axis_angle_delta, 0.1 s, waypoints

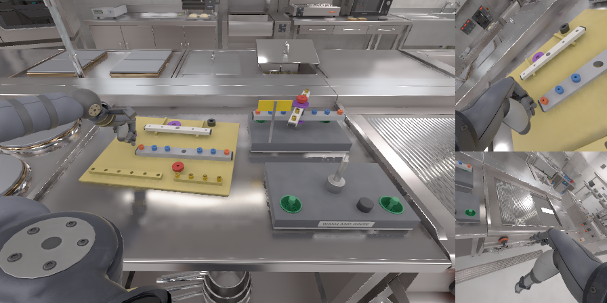R 458 -328 351, 0 0 -100, 100 0 0, 96, tips 15 -12 123, 21 106 124, 4 106 125, -13 107 122, -28 104 102. L 346 687 51, 0 0 -100, -84 -55 0, 0, tips 21 -44 80, 17 -48 124, 6 -44 75, -10 -40 66, -23 -38 59. Base. Head 41 39. Camera 114 57 500, 58 51 -64, 66 -75 0

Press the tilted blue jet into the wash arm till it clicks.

right position: 0.0 -0.1 0.0
left position: -0.4 -0.3 -2.0; rotation: 0.51 -0.78 -0.37 0.2; thumb: 0.1 -0.1 0.1; index: 0.0 0.0 0.0; middle: 0.0 0.0 0.0; ring: 0.0 0.0 0.1; little: 0.0 -0.1 0.1
base: 0.0 0.0 0.0
head: -0.4 0.0
